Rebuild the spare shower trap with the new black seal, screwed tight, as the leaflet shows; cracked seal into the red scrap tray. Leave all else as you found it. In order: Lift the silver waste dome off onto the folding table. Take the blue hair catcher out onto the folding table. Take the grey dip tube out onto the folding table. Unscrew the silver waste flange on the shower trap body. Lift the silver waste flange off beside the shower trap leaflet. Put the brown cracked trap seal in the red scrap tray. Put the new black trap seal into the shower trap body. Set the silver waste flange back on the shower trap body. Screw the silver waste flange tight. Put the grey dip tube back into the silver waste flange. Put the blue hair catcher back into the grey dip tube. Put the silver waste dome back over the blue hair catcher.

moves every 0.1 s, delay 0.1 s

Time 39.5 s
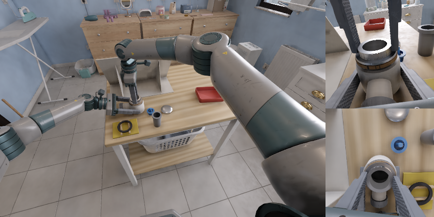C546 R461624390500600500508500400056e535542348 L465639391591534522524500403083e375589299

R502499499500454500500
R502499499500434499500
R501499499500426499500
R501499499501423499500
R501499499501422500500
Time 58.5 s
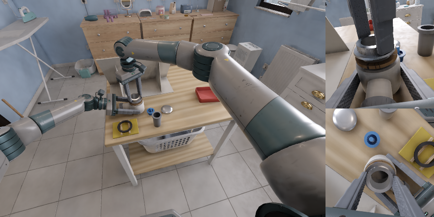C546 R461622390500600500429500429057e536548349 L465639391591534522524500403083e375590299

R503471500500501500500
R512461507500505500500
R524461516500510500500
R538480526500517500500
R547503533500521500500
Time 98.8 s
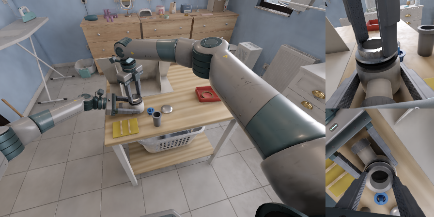C546 R461626387500600500571500571056e535547345 L464641388591534523524500403083e375592296

R501499500501578500500
R501499500501578500500
R501499500501579500500
R502499500501578500500
R502499499501578500500
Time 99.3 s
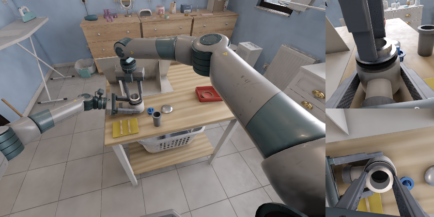C546 R461625387500600500597500474056e534545345 L464641388591533523524500403083e375591296

R502499499500578500500
R501499499500578500500
R501499499500578500500
R501499499500575500500
R501499499500555500500
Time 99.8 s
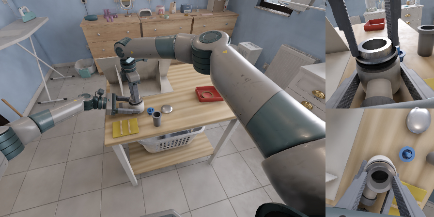C546 R461626387500600500527500404056e534543345 L464641388591534523524500403083e375591296

R502499499500533500500
hold
hold
hold
R501499499500500500500
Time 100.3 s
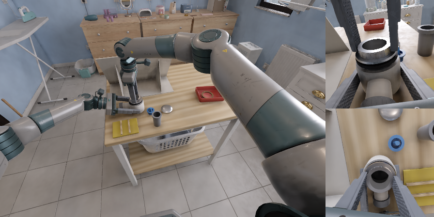C546 R461626387500600500499500400056e534542345 L464641388591534522524500403083e375591296

R501499499500500500512
hold
hold
hold
R501499499500496500500
R501499499500477500500
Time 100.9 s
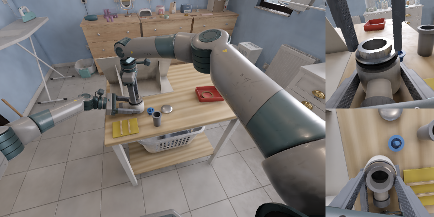C546 R461626387500600500499500400068e534543345 L464641388591534523524500403083e375591296

R501499499500454500500
R501499499500436500500
R502499499500427500500
R501499499500423500500
R501499499500422500500
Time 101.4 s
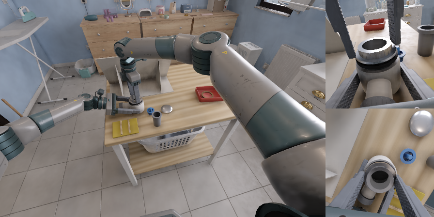C546 R461625387500600500568500427068e534544345 L464641388591534523524500403083e375591296

R501499499500422500500
R501499499500422500500
R502499499500422500500
R502499499500422500500
R501499499499422500500
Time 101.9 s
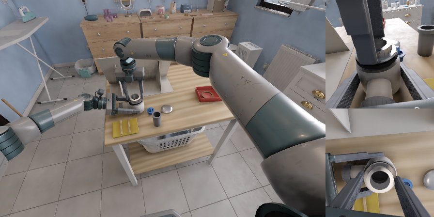C546 R461626387500600500597500523068e534546345 L464641388591534523524500403083e375591296

R501499499499422500500
R501499499500422500500
R501499499500422501500
R501498499500422501500e499502500
R501499499500422500500
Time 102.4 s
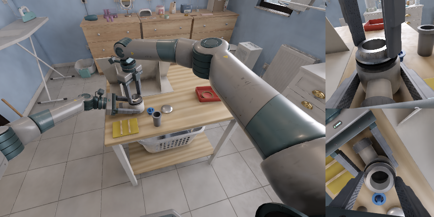C546 R461626387500600500530500596068e535548345 L464641388591534523524500403083e375591296

R501499499500422500500
R501499499500422500500
R501499499500422500500
R502499499500422500500
R501499499500422500500
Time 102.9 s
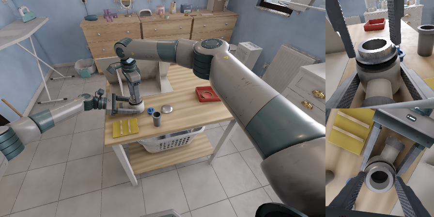C546 R461626387500600500432500574068e535549345 L464641388591534523524500403083e375591296

R501499499500422500500
R501499499500422500500
R501499499500426499500
R502499499500445499500
hold
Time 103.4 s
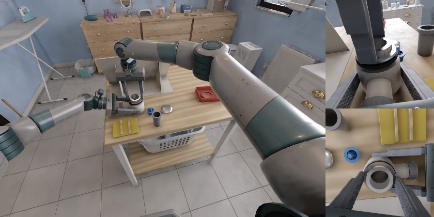C546 R461626387500600500401500484068e535550345 L464641388591534523524500403083e375591296

hold
hold
hold
R501498499500500500460
R501499499500500500460
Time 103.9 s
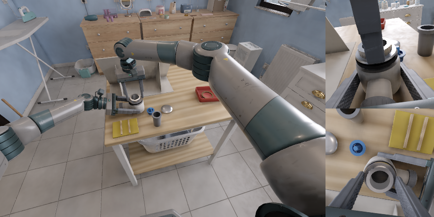C546 R461626387500600500404500472060e535550345 L464641388591534523524500403083e375591296

R501499499500500501460
R501499499500500501490
R501499499500500501490
R501499499500500500490
hold
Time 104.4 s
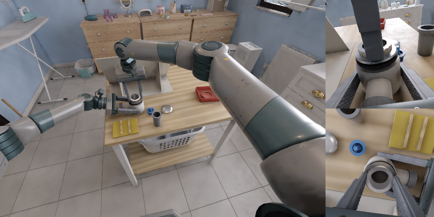C546 R461626387500600500404500472056e535550345 L464641388591534523524500403083e375591296

hold
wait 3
R501499499500523500500
R501499499500546501500
R501499499500566501500
R501499499500574501500
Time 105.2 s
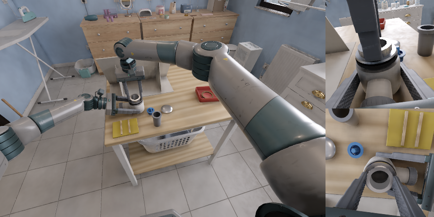C546 R461626387500600500400500498056e535550345 L464641388591534523524500403083e375591296

R501499499500577500500
R501499499501578500500
R501499499501578500500e496497499
R501499499501578500500
R501499499501578501500
